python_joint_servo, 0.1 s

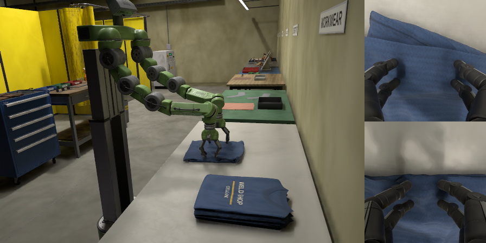R joints -1 28 17 43 146 106 -39, 613 -185 842, 0 1 -100, -99 -11 0, 41, tips 18 -29 147, 18 28 147, -18 29 147, -18 -28 147. L joints -17 42 12 26 151 95 -7, 623 36 842, 0 0 -100, 100 9 0, 89, tips 19 54 146, 18 -51 146, -18 -52 146, -18 54 146. Torso joints 797. Base. Camera 871 -1580 1448, -27 92 -28, 96 27 -5
right.servo_j([-0.022, 0.493, 0.299, 0.748, 2.556, 1.858, -0.682])
right.gripper.move(0.041)
right.move_thumb(0.018, -0.029, 0.147)
right.move_index(0.018, 0.028, 0.147)
right.move_middle(-0.018, 0.029, 0.147)
right.move_ring(-0.018, -0.028, 0.147)
left.servo_j([-0.291, 0.726, 0.212, 0.453, 2.638, 1.659, -0.114])
left.gripper.move(0.089)
left.move_thumb(0.019, 0.054, 0.146)
left.move_index(0.018, -0.051, 0.146)
left.move_middle(-0.018, -0.052, 0.146)
left.move_ring(-0.018, 0.054, 0.146)
torso.move(0.797)
base.move(0.000, 0.000, 0.000)

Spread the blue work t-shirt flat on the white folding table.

right.servo_j([-0.003, 0.409, 0.414, 0.804, 2.492, 1.986, -0.913])
right.gripper.move(0.044)
right.move_thumb(0.018, -0.030, 0.146)
right.move_index(0.018, 0.030, 0.146)
right.move_middle(-0.018, 0.030, 0.147)
right.move_ring(-0.018, -0.030, 0.147)
left.servo_j([-0.302, 0.666, 0.296, 0.504, 2.593, 1.763, -0.018])
left.gripper.move(0.110)
left.move_thumb(0.019, 0.066, 0.147)
left.move_index(0.018, -0.064, 0.147)
left.move_middle(-0.018, -0.065, 0.147)
left.move_ring(-0.018, 0.065, 0.147)
